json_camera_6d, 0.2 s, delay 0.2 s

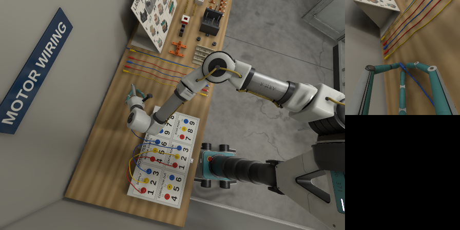R -213 -142 861, -25 -58 78, 5 80 60, 20, tips 0 -16 200, 14 9 200, -15 8 200. Base. Camera 847, 12 -24 -96
{"arm": {"position": [-0.213, -0.142, 0.861], "rotation": [0.968, -0.188, 0.167, 0.050, 0.796, 0.604], "gripper": 0.020, "thumb": [0.000, -0.016, 0.200], "index": [0.014, 0.009, 0.200], "middle": [-0.015, 0.008, 0.200]}, "base": [0.000, 0.000, 0.000]}

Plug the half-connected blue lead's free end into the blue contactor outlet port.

{"arm": {"position": [-0.221, -0.144, 0.878], "rotation": [0.968, -0.188, 0.165, 0.051, 0.796, 0.603], "gripper": 0.021, "thumb": [0.000, -0.016, 0.200], "index": [0.014, 0.009, 0.200], "middle": [-0.015, 0.009, 0.200]}, "base": [0.000, 0.000, 0.000]}
